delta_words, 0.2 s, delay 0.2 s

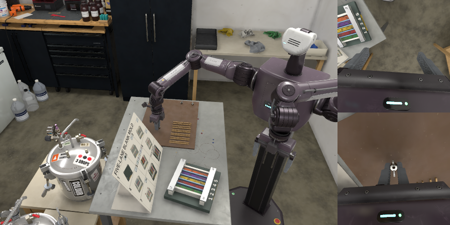R -76 1119 1261, 0 100 0, 39 0 92, 14. L 370 758 667, 0 100 0, 76 0 -65, 110. Base. Camera 1162, 0 62 78, 100 1 0

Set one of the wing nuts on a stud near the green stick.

R right 5 up 12 near 11 tipaway 0 close 14 L right 0 tipaway 0 B500500500
